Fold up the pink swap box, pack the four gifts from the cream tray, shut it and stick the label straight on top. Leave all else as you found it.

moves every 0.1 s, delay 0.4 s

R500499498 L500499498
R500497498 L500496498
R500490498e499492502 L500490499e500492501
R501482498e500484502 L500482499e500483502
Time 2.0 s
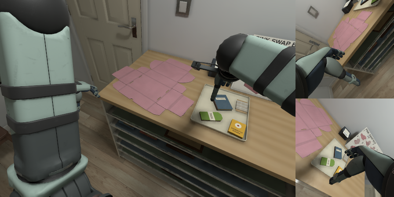C545 R562584345500600500557500582081t513490603i518589604m503590605r489590602e557525256 L443604349501600501443501418081t513510603i518411604m503410605r489410602e463514303 E534545

R501476498e499479501 L500476498e500478501
R500473498e498479501 L500473498e501478498
R500475498e498481501 L501475498e501479499
R500479498e499481502 L501479498e500480501
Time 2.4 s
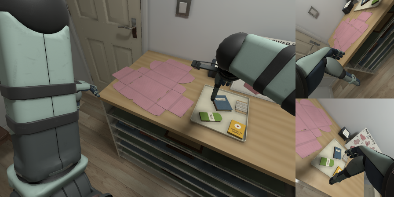C545 R562584344500600500557500582081t513490603i518589604m503590605r489590602e557527256 L443604349501600500443501418081t513510603i518411604m503410605r489410602e463515302 E534545

R500481499e500482502 L500481499e500481503
R500484499e501482503 L500484499e499483505
Re501489502 L500491499e499489505
R501498498
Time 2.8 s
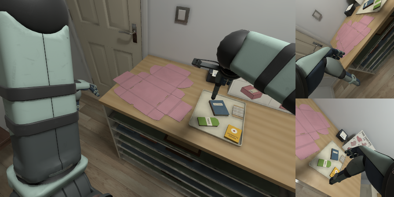C545 R562582344500600500557500582081t513490603i518589604m503590605r489590602e557526256 L443603349501600500443501418081t513510603i518411604m503410605r489410602e463514302 E534545

hold
hold
hold
hold
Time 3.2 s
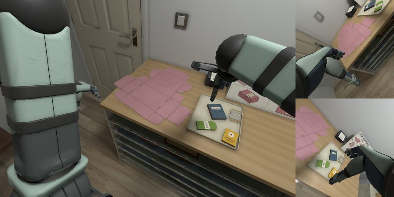C545 R562585345500600500557500582081t513490603i518589604m503590605r489590602e557526256 L443605349501600500443501418081t513510603i518411604m503410605r489410602e463514303 E534545

B501502500
B502508499
B504515498
B506521497
B508527496
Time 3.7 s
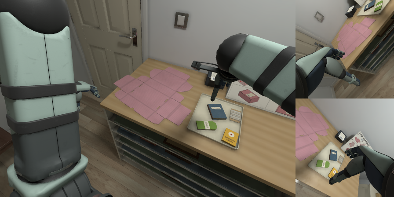C545 R562584345500600500557500582081t513490603i518589604m503590605r489590602e557525256 L443604349501600500443501418081t513510603i518411604m503410605r489410602e463514303 E534545

L499500500 B510533495
B511538495
B512543494
B514546494
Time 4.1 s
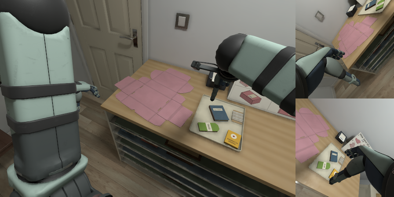C545 R562584345500600500557500582081t513490603i518589604m503590605r489590602e556526257 L443604350500600501443501418081t513510603i518411604m503410605r489410602e462514304 E534545

B515550493
B516554493
B516556492
B517558492
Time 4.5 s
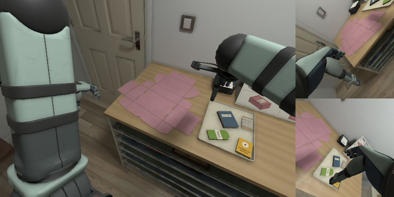C545 R562584345500600500557500582081t513490603i518589604m503590605r489590602e557526256 L443604349500600500443501418081t513510603i518411604m503410605r489410602e462514303 E534545

B518559492
B518560492
B517559492
B517558492
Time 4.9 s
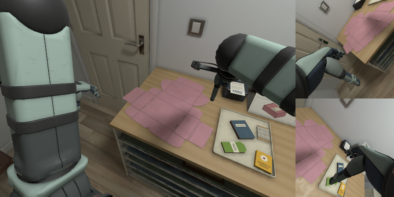C545 R562584345500600500557500582081t513490603i518589604m503590605r489590602e557526256 L443604349501600500443501418081t513510603i518411604m503410605r489410602e462514303 E534545

B517557492
B516554492
B515551493
B513546494
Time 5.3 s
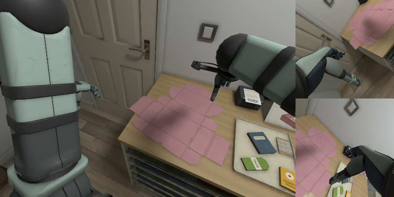C545 R562584345500600500557500582081t513490603i518589604m503590605r489590602e557525256 L443605349501600500443501418081t513510603i518411604m503410605r489410602e463514303 E534545

B512542494
B511538495
B510533496
B508527496
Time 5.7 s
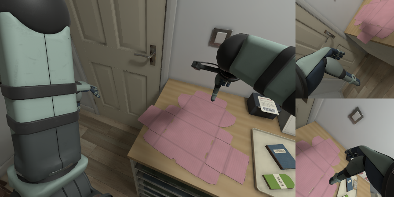C545 R562584344500600500557500582081t513490603i518589604m503590605r489590602e558525255 L443604349501600500443501418081t513510603i518411604m503410605r489410602e463514302 E534545

B506520497
B504514498
B502508499
hold
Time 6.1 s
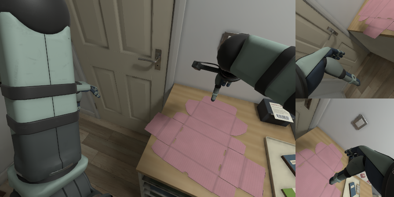C545 R562584344500600500557500582081t513490603i518589604m503590605r489590602e558525255 L443604349501600500443501418081t513510603i518411604m503410605r489410602e463514302 E534545

hold
hold
hold
hold
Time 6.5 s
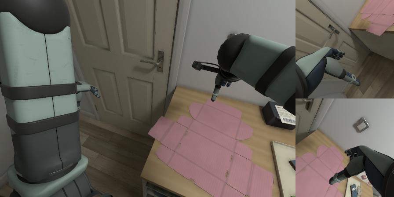C545 R563584344500600500557500582081t513490603i518589604m503590605r489590602e558525255 L443604349501600500443501418081t513510603i518411604m503410605r489410602e464514302 E534545

E494500
E472502
E441505
E407507
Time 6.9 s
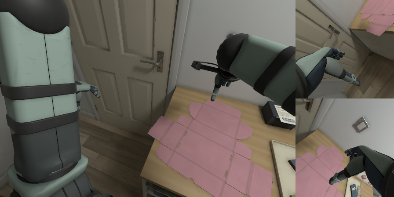C545 R562584345500600500557500582081t513490603i518589604m503590605r489590602e557525256 L443604349501600501443501418081t513510603i518411604m503410605r489410602e462514303 E534545

E383509
E373510
E379510
E400508
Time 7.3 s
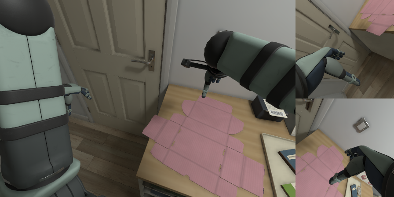C546 R550584350500600500548500588081t513490603i518589604m503590605r489590602e554525261 L431604343501600500452501412081t513510603i518411604m503410605r489410602e456514299 E529545

E434505
hold
hold
hold
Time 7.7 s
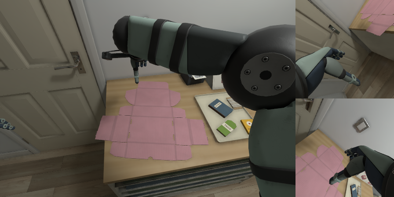C548 R484583359500600500498500600081t513490603i518589604m503590605r489590602e532524284 L384603294500600501502501400081t513510603i518411604m503410605r489410602e428513267 E499548

hold
hold
R502499499
hold
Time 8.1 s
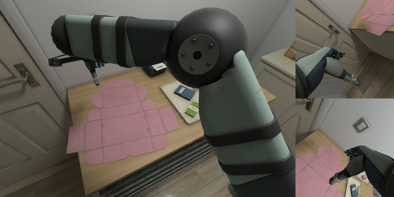C549 R456583352500600500476500597081t513490603i518589604m503590605r489590602e519524290 L373603266500600501524501403081t513510603i518411604m503410605r489410602e421513250 E486549

Lm500502500
Li498500500m500517498r500511501
Li496500500m500540486r500539494
Li496500500m501548466r501552474
Li497500500m502534461r502541458
Lm502514471r502519461
hold
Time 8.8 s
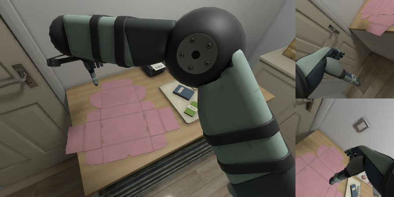C549 R455583352500600500476500597081t513490603i518589604m503590605r489590602e519524290 L373603265500600501524501403081t513510603i517411604m503415605r489412602e421513250 E486549

hold
Lm500500499r500500497
Rm500498500
Ri498500500m500483498r500489501
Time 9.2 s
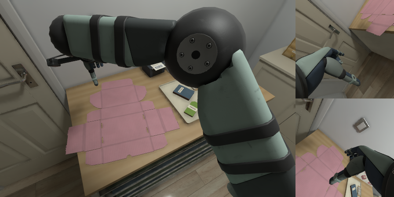C549 R455583352500600500476500597081t513490603i518589604m503590605r489590602e519524290 L373603265500600501524501403061t513510603i513411604m505463566r491466565e421513250 E486549

Ri496500500m500460486r500467495
Ri496500500m501452466r501448473
Ri497500500m502466461r502456458
Rm502486471r502478460
hold
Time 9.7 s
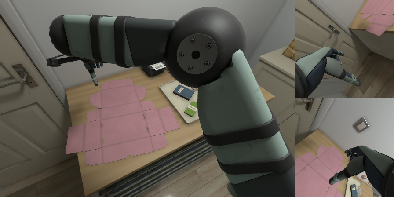C549 R455583352500600500476500597081t513490603i517589604m503585605r489588603e519524290 L373603265500600501524501403061t513511603i513411604m505463562r492466556e421513250 E486549

hold
R516511501500492501500t500501500m500500499r500500497 L509506511501508500500t500499500
R530522502501485501500t500504501i500497501 L517514523501516500500t500496501i500504501
R536526502501482502500t500507501i500493501 L522517529501518500500t500493501i500507501
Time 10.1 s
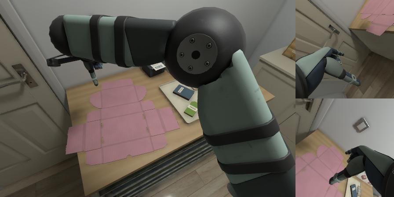C549 R455583352500600500476500597061t513490603i513589604m505537566r491533564e519524290 L373603265500600501524501403061t513511603i513411604m505463562r492466556e421513250 E486549

R536526502500482502500t500508498i500490497 L521517528501518500500t500491498i500509497
R535527500500481501500t500510493i500489492 L519517527501519499500t500490493i500510492
R534527499501481501500t500511489i500490489 L518517525501518499500t500489489i500510489
R534526499501482501500t500509489i500496494 L518518524502518499500t500491489i500504494
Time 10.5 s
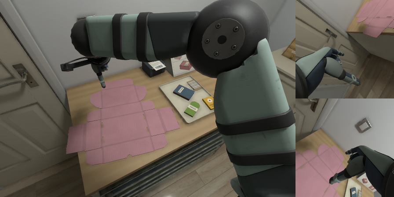C549 R462588353500600501465499594059t513491604i513588604m505537562r492534556e529522295 L377606271501600502513501401059t513509604i513412604m505463562r492466556e420514252 E486549

R535526500500482501500t500504494i500497494 L519517525502518499500t500496494i500504494e491511508
R536526501500482501500t500503498i500498499 L520517526501518500500t500497498i500502499e492511508
R537526501501482502500t500510499i501489497m500500498r500500498 L520516525501518500500t500490499i501511497m500500498r500500498e494515514
R537526500501482502500t500502498i500499499m499500500r500501500 L519516524501518500500t500499499i500500499m499500500r500500499
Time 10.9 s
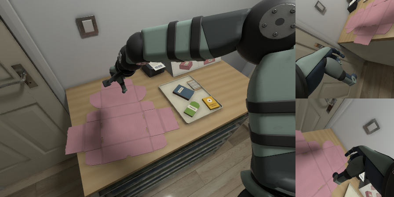C549 R476600353498600501440498580039t513504598i513573598m505537562r492534555e548524301 L384614283502600502485502401039t513496598i513426598m505463562r492466556e416519257 E486549

R536527499500482501500t500506499i500494498m500500499r500500499 L518517524502519500500t500494499i500506498m500500499r500500499
R536526499500482501500t500497499i499504499m500500501r500500501 L518517524502519499500t500504499i499496499m500500501r500500501
R536526499501482501500t499496500i499503499 L517517523501518499500i499497499
R537526499501481501500e523523503 L517517523501518500500
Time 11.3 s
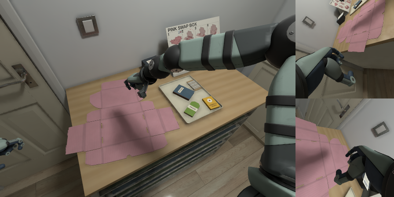C549 R491611354496600502421496561030t513510592i513568593m505537562r492534555e566531306 L393622294504600503458504409030t513489592i513432593m505463562r492466555e413525262 E486549

R537526499501481501500t500497500 L517517523501518500500
R537526499501482501500i500501500 L517517522501518499500
R537527498501482500500 L517518522502518499500
R537526498501482500500 L516517522502518499500
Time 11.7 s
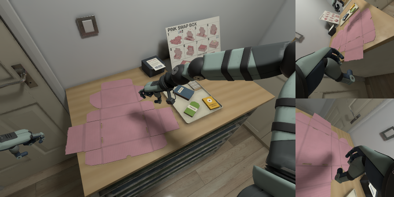C549 R506623353493600501407494537028t513512591i513567592m505537562r492534555e579540307 L400630305505600504434506425028t513489591i513432592m505463562r492466555e411534270 E486549

R535527498500483501500 L515519520501517500500e493528509
R524534498500488501500 L511529514501511500500
R512539498500494500500 L507535507501506500500
R503526498 L502524502
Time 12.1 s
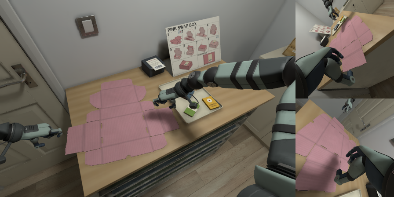C549 R520633353492600500401492513031t513509591i513569591m505537562r492534555e586548307 L407637314507600503418507443031t513490591i513430591m505463562r492466556e410544276 E486549

R500508499501499500500 L500508499
hold
hold
hold
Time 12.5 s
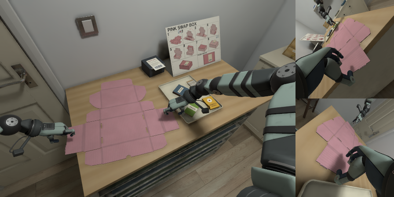C549 R533650353491600498401491491032t513509591i513570591m505537562r492534555e585557311 L413650322508600503408509462031t513490591i513430591m505463562r492466556e408557280 E486549

hold
R499501501500508500500 L500502500
R500503503500515500500 L501503500
R501503503500517500500 L501503499
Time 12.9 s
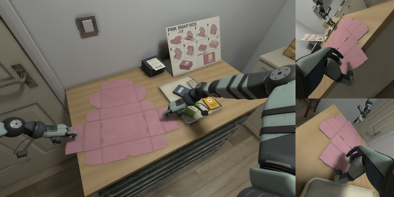C549 R533652353491600499401491489032t513509591i513570591m505537562r492534555e585559312 L413652322508600504408509463031t513490591i513430591m505463562r492466556e408559281 E486549

R501503503500517500500 L502502499
R501503503500517500500 L501503499
R501503504500517500500e508505496 L501503499
R501503504500517500500e508505496 L501503499
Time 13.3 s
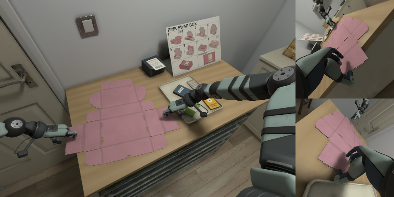C549 R533653354491600500400491501032t513509591i513570591m505537562r492534555e587559310 L413653323508600503408509463031t513490591i513430591m505463562r492466556e408560281 E486549

R502504503500516500500 L501504499
R500509501500510500500 L501510499
R498513499 L502515499
R494510497 L507511501
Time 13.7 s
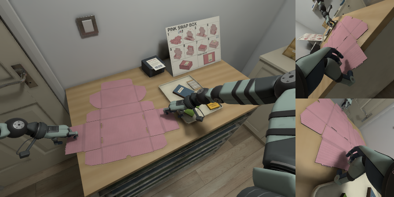C549 R533655356491600502404491526032t513509591i513570591m505537562r492534555e591560309 L413654323508600503408509463031t513490591i513430591m505463562r492466556e408561281 E486549

R491504497t499500500 L512504503
R493504497 L510503502
R497504498 Li499496503
Rt502501500 Li499495503
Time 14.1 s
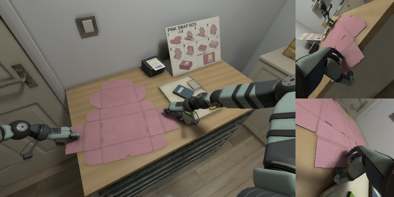C549 R533658357491600503409491541031t513509591i513570591m505537562r492534555e592563309 L414659323508600504408509463031t513490591i513431591m505463562r492466556e408565282 E486549

Rt503501500 Li499494503
L503503500i499493503
R497504499t504502500 L504503501t499499499i498492503
R496504498 L505503501i498491503
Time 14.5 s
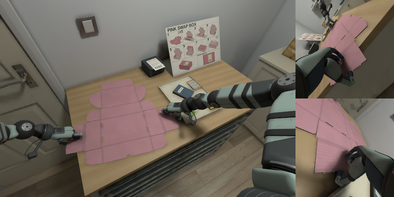C549 R531658357492600503409492541032t510508591i513570591m505537562r492534555e590563311 L416659325508600504408509462030t513492591i513434589m505463562r492466556e409565284 E486549

Rt505502499 L505503501
Lt500498499i499491503
Rt505503499 Li499491503
R495504498t506503499 Li498491504
L505503501t500497499
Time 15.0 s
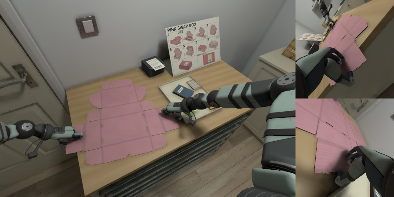C549 R531658358493600503409492541032t510508591i513570591m505537562r492534555e590563311 L417659325508600504408509462032t512492591i513433590m505463562r492466556e409565284 E486549

R496500498 L505499501i498492503
R497495498t507503499 L505495502
R497490498t507503499 L505492502500500500500i499495501
R496486497501500503500 L506488500501501499500t500496499i500501502
R495485495502499504500 L507485499501501497500t501493499i502510500m500500499r500500499
R493485495502498505500t506503498 L507485499502500496500t501494499m500500498r500500498
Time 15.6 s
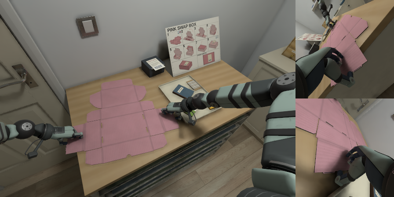C549 R531658358493600503409492541032t511509591i513570591m505537562r492534555e590563311 L417658325509600504408509462034t512492591i512427593m505463562r492466556e409564284 E486549

R492486495502496506500 L507486500502500495500i501508498m500500497r500500497
R491486495503494507500t506503498 L508487501502500493500i500503499
R489486495503493507500 L510487502503500492500
R487486494502492508500t505503498 L511487502504500492500m500500499e490500493
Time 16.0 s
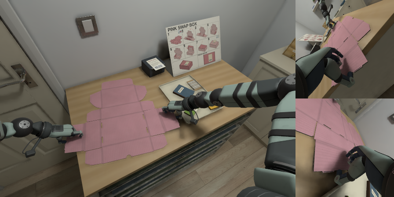C549 R531654357490599504409489540032t513509591i513570591m505537562r492534555e593560307 L417654324510599504408510463035t512492592i512426595m505463562r492466555e410561282 E486549

R486487493502491509500 L513488502503501492500r500500499e489500492
R485489492502491509500 L514489502503501491500t500500499i500497498m500500503r500500503
R485491492502491509500 L514490502504500490500t500500499
R487493493502491511500t503500499 L514492502504500489500t501500500e488509492
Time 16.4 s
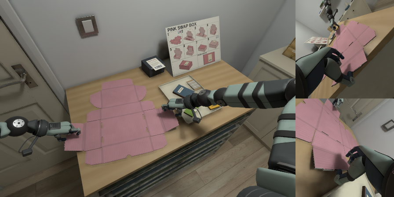C549 R529648356482598507408480533031t513509591i513570591m505537562r492534555e595560306 L419649325518598507409519463030t512491591i513434593m505463559r492466553e407559280 E486549

R488494493501491512500t502498499 L514492502504500488500r500500501e485512490
R488494492501491512500t501497500 L514493502504500488500e485514489
R487494492502491512500t500496500 L514494502505500488500e485517490
R489494492501492510500t500495500 L512493501504500490500t501499499e489514493
